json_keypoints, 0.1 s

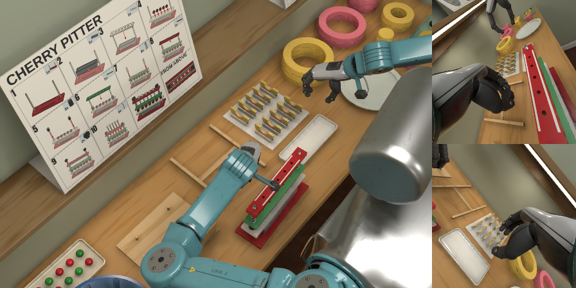R 397 -353 203, 7 1 -100, 97 23 7, 41, tips 15 19 125, 24 75 125, 7 75 126. L 400 -61 160, 4 -6 -100, -49 87 -7, 22, tips 15 -27 124, 24 -64 125, 6 -64 126. Base. Camera -44 588 1383, 38 -44 -82, -76 -65 0
{"right": {"points": [388.5, -354.8, 322.5, 366.9, -360.3, 200.7, 426.3, -346.4, 204.9], "thumb": [15.1, 18.8, 124.5], "index": [23.7, 75.0, 125.4], "middle": [6.6, 74.9, 125.5]}, "left": {"points": [396.3, -53.6, 279.9, 390.2, -43.0, 158.7, 410.7, -79.7, 161.8], "thumb": [15.5, -27.3, 124.0], "index": [24.1, -64.5, 125.3], "middle": [6.4, -64.4, 125.6]}, "base": [0.0, 0.0, 0.000]}

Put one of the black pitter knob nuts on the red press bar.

{"right": {"points": [388.7, -354.7, 322.5, 366.6, -360.3, 200.7, 426.7, -346.3, 204.8], "thumb": [15.2, 17.9, 124.5], "index": [23.7, 75.5, 125.3], "middle": [6.6, 75.0, 125.5]}, "left": {"points": [373.8, -95.0, 302.3, 371.3, -90.8, 181.6, 384.8, -114.3, 183.6], "thumb": [16.4, -43.0, 119.7], "index": [23.0, -57.8, 123.5], "middle": [5.8, -56.8, 122.7]}}
